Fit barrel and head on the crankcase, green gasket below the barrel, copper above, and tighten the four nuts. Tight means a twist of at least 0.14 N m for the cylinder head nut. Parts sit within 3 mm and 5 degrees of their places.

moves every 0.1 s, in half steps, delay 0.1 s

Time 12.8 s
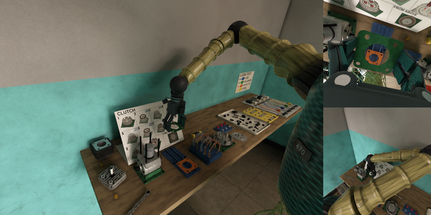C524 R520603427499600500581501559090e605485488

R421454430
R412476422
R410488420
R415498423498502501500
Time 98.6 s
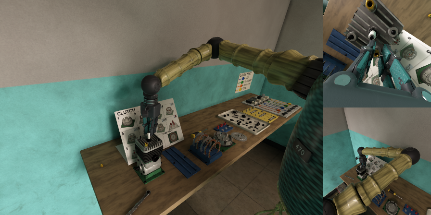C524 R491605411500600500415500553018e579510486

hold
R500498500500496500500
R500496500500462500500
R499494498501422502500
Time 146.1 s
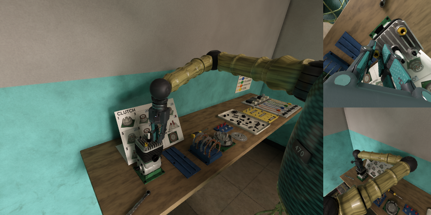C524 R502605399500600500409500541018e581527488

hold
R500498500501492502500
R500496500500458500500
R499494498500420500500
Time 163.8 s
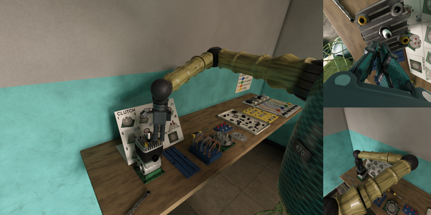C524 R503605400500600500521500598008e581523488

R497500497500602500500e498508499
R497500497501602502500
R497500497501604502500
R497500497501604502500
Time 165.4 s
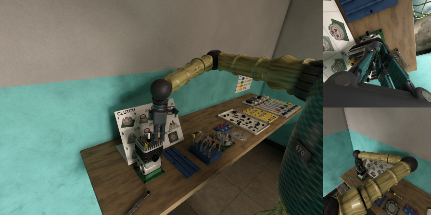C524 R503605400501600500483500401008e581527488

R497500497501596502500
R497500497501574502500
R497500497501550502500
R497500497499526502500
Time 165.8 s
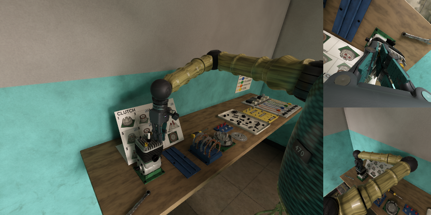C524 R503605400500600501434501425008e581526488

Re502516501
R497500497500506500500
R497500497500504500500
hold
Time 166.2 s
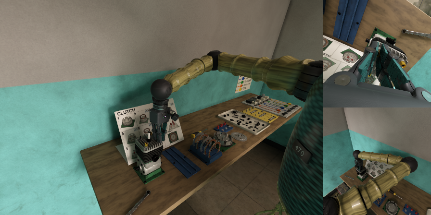C524 R503605400500600500431500427008e581527488

R497500497498512501500e502508499
R497500497498540501500
R497500497500562500500
R497500497501554502500
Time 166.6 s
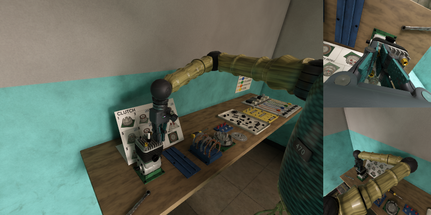C524 R503605400501600500416501446008e581528488

R497500497501538502500
hold
R497500497498510501500
hold
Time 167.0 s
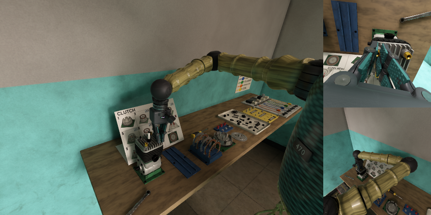C524 R503605400500600500409500459009e581528488

hold
R497500497500504500510
hold
hold
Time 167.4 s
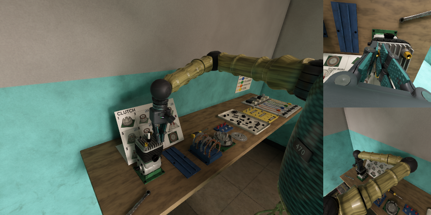C524 R502605399500600500409500460013e581528488

hold
hold
hold
hold
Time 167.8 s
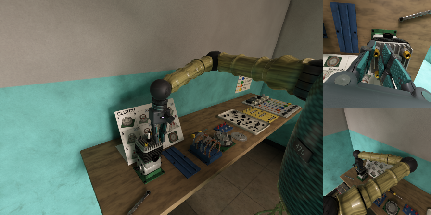C524 R502606399500600500408500461019e581528488

hold
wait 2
Re495452497
Re490432495
Re485412492
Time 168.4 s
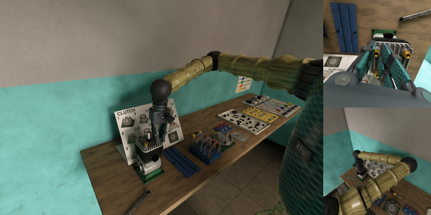C524 R502606399500600500408500461019e581528488

Re480390487
Re481402485
Re488430487
Re490444488
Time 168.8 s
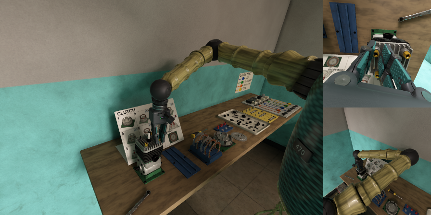C524 R502606399500600500408500461019e577510485

Re487446485
R500498500500500500500e487446483
R499498496e486446481
Re486446479
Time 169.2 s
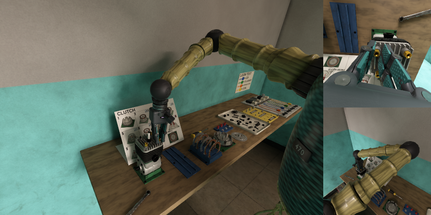C524 R502606399500600500408500461019e575501483

Re485444477
Re484442474
Re483442472
Re483442470
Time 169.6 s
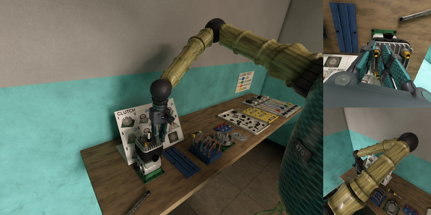C524 R502606399500600500408500461019e571485476

R499498498e482442466
Re480442462
Re482442460
Re482446460
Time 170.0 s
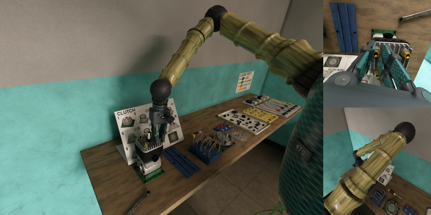C524 R502606399500600500408500461019e567473468

hold
Re495490491
hold
hold
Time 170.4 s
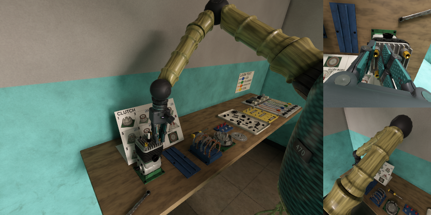C524 R502606399500600500408500461019e565469465

hold
R499494498500498500500
R499474498500494500500
R500448500500486500500
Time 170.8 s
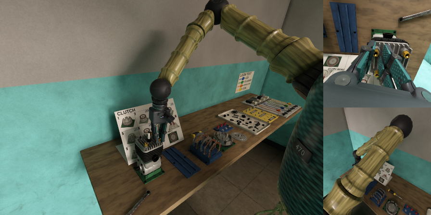C524 R502603399500600500409500459019e566468465

R499420504500474500500
R495406512502466499505
R477430549502458499500
R457466588501452498500
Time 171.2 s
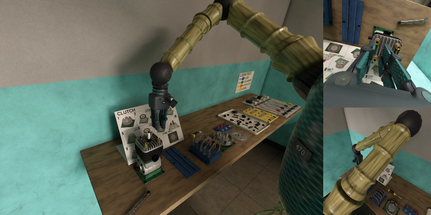C524 R500586404500600501422500438024e578463469

R446486608501446498500
R446492608501444498500
R448488607504442499500
R449486603504440501500
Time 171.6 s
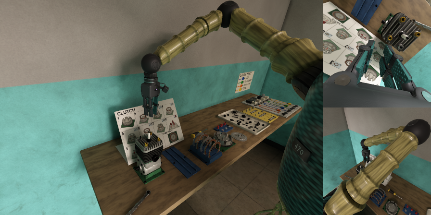C524 R490584425501600501450501414024e583470475

R449488603504440501500
R446490608504440499500
R446490608504440499500
R446490608502440501500
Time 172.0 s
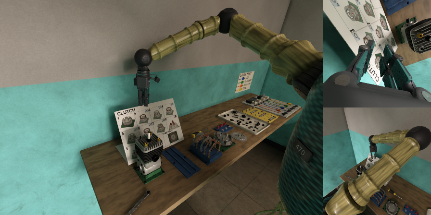C524 R479581449501600503493503400024e585477479

R448492605503442503500
R450502600505446503500
R458538583504450501500
R468576560502454501500
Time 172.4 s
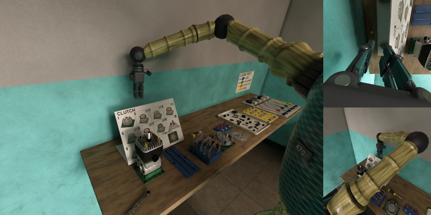C524 R467583473499600503540504408024e581486481

R481596533502462501500
R493594511503472503500
R498574499503484503500
R499552496
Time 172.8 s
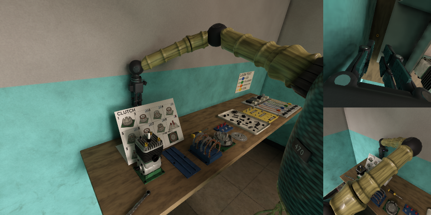C524 R465601479497600504558504419024e577493482

R499524496
hold
R501500498
hold
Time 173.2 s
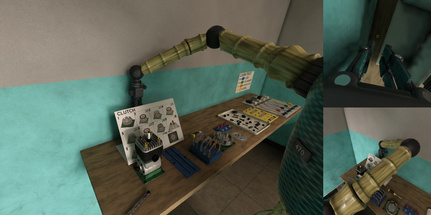C524 R465606478497600504559505419024e575496482

hold
hold
R497520497501500498500
R496542495
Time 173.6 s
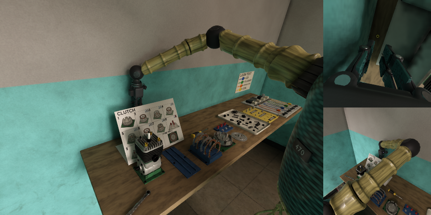C524 R464607478497600504559505419024e574497481

R494556495501500498500
R496562499
R498568501502500499500
R501572502
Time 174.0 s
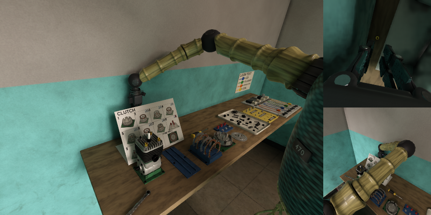C524 R464619478499600505559505419024e570501480

R499570502
R499570502
R499568502
R501566502
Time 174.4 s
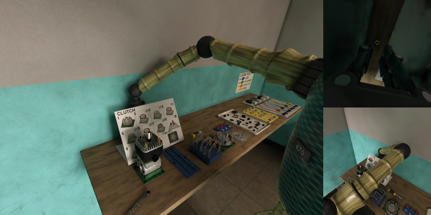C524 R463637479499600505559505419024e563511478

R500552500
R500534500
R499516498
hold
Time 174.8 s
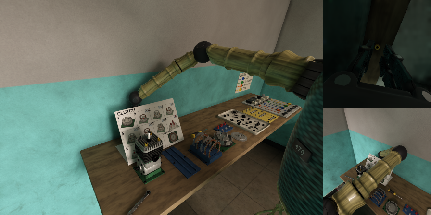C524 R463646479499600505559505419024e560516477

hold
hold
R500520500
R501540502
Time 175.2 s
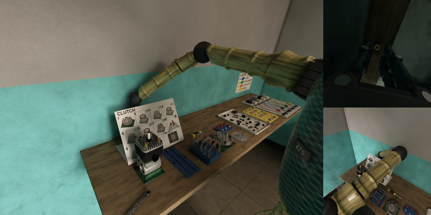C524 R463648479499600506559505419024e560517477

R499544502
R500536500
R500518500
hold
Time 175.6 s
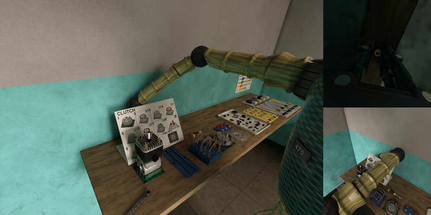C524 R463656480499600505559505419024e557522476

hold
hold
R499498498500500500476
hold
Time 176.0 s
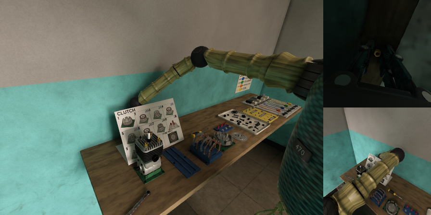C524 R463656480499600505559505419022e557522476

hold
hold
R501496498
R501474498
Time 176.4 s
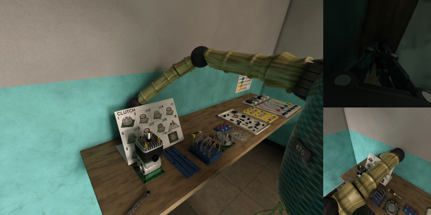C524 R463655479499600505559505419008e558522476

R501448496
R502432491
R502426487
R500426487
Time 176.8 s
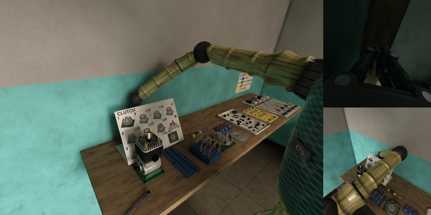C524 R463644478498600506559506419008e561516477

R499426488
R500428487
R500426487
R500426487
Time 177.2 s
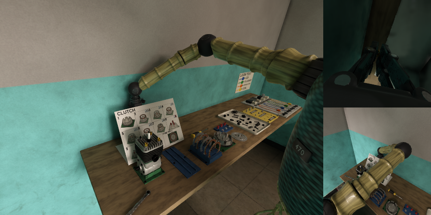C524 R463626476498600506559505419008e567505479

R500426487
R500426487
R499426488
R500428487
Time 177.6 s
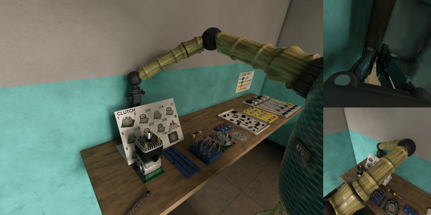C524 R463609473498600506559506419008e571497480

R500428487
R500426485
R500426485500496500500
R502428485500484500500
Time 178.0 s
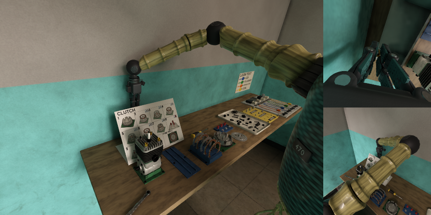C524 R463595471498600506559506420008e574492480

R501428483499468498500
R503430474499452498500
R506436463499440498500
R510446449499428498500
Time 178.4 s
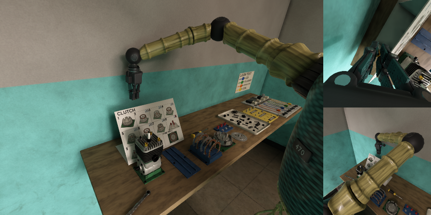C524 R464578465497600504584505445008e580485480

R516460435499420498500
R518478426499412498500
R520496421499406496500
R522510420499406496500
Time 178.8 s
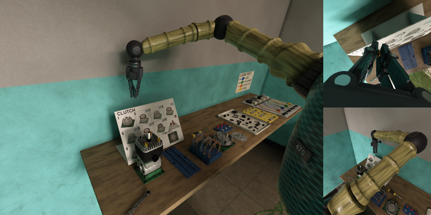C524 R468573449496600502600503509008e582485481

R519516423499406498500
R521520423499404498500
R522520425499404498500
R522520425499406498500
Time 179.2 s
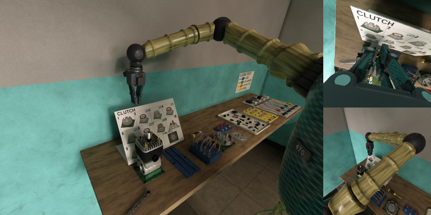C524 R472576435497600500574502567008e580486481

R520520421501406498500
R521522417501404498500
R522522414501406498500
R524526412502408499500
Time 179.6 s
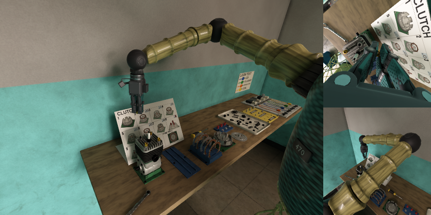C524 R476581417499600499511501599008e575488479

R525536415502416499500
R516556447500440500500
R505572482499466498500e474538497
R500566500
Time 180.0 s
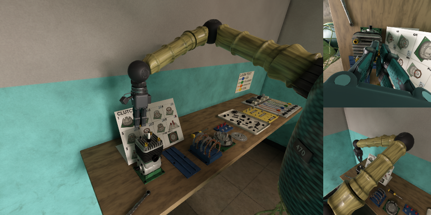C524 R480591403500600501458500591008e567490476

R499546502498498501500
R500520500
R501502498501500502500
R501498498
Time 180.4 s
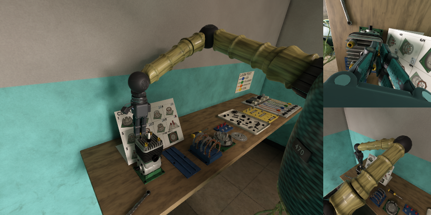C524 R480600403500600500455500589008e564496476

hold
hold
hold
R502506499
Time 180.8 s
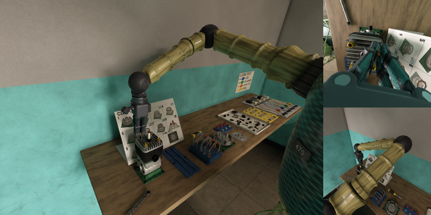C524 R480600403500600500455500589008e564496476

R504514499
R502516501
R501514502
R500510500
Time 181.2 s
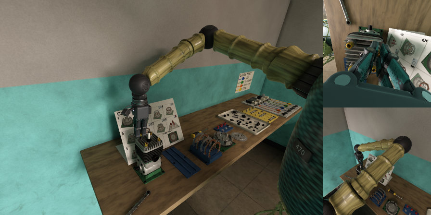C524 R480603403500600500455500589008e564497476

R501508498500506500500
R501510498500544500500
R499510498500582500500
R499510498500598500500
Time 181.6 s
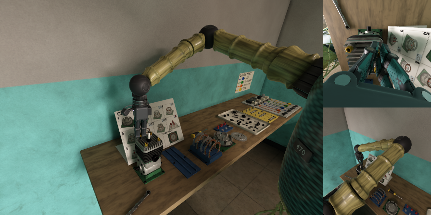C524 R480603403499600500485500599008e563496475

R500510500500602500500
R500510500500604500500e498500499
R498506501500604500500
R497500503500604500500
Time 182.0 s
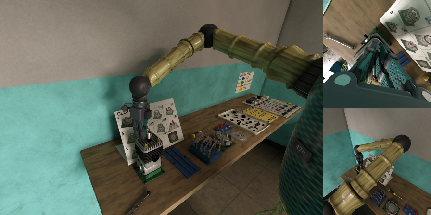C524 R481604403500600500559500580008e563495474

R499500502500602500500
R499500502500602500500
R499500502500604500500
R498500501501604502500
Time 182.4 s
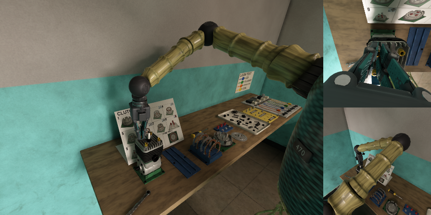C524 R481604403500600500599500516008e562492473

R498500501501604502500e499494498
R498500501498604501500
R499500502498602501500
R498500501501602502500
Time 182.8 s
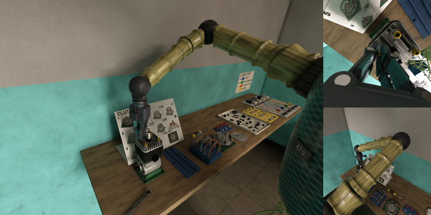C524 R481604403500600500581500441008e561490472

R498500501500602500500
R498500501500602500500
R498500501501602502500
R498500501501602502500
